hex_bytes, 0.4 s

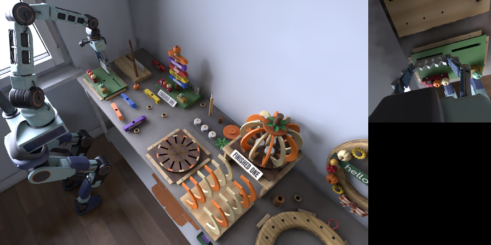R -519 963 1251, 0 100 1, 64 1 -77, 99. Base. Camera 1053, -1 78 62, 100 1 0

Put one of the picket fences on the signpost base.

8067F88277FF8007F25D1800800800
